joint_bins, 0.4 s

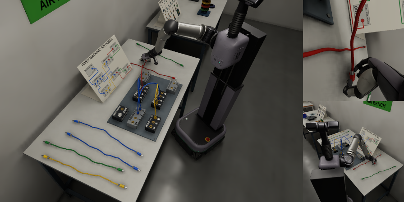R joints 112 21 -35 107 12 27 -3, 331 -518 6, -28 -30 -91, 74 -68 0, 15, tips 14 20 90, 14 59 92, 6 36 62, -8 34 55. Torso joints 826. Base. Camera 1151 612 1118, -41 -51 -76, -81 59 4

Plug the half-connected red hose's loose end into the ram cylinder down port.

129 127 127 129 128 127 128 24 129 132 128 129 123 128 128 128 128 128 128 128 128 128 128 128
